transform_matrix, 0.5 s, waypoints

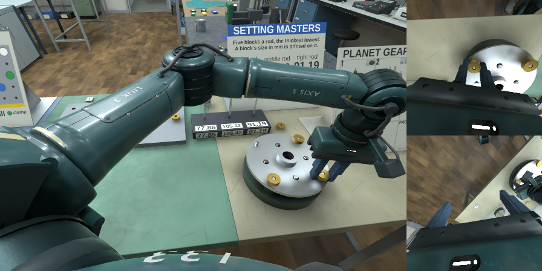R 382 -291 335, 0 0 -100, 0 100 0, 110. L 462 -60 78, 0 0 -100, -37 93 0, 26. Base. Head 30 43. Camera 100 42 444, 63 37 -69, 51 -86 0
right matrix: -1.000 0.000 0.001 0.382 0.000 1.000 0.000 -0.291 -0.001 0.000 -1.000 0.335; gripper: 0.110
left matrix: -0.928 -0.372 0.005 0.462 -0.372 0.928 -0.002 -0.060 -0.004 -0.004 -1.000 0.078; gripper: 0.026
base: 0.000 0.000 0.000
head: 0.532 0.756

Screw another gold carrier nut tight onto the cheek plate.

right matrix: -1.000 0.000 0.000 0.382 0.000 1.000 0.000 -0.291 0.000 0.000 -1.000 0.334
left matrix: -0.991 0.135 0.005 0.463 0.135 0.991 0.001 -0.060 -0.004 0.002 -1.000 0.078; gripper: 0.018
head: 0.531 0.755
